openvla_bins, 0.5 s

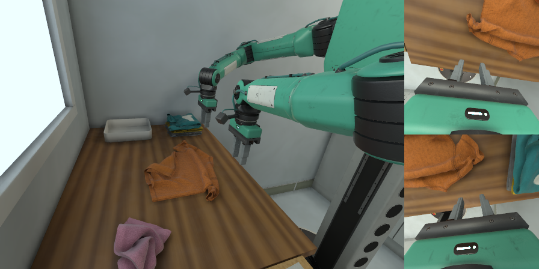R 13 -54 897, -8 90 42, -34 -42 84, 39. L 119 73 623, -8 91 41, -33 -41 85, 38. Base. Camera 1227, 8 -91 -41

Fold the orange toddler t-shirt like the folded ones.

128 128 128 128 128 128 90 115 129 137 126 159 143 95 128 128 128
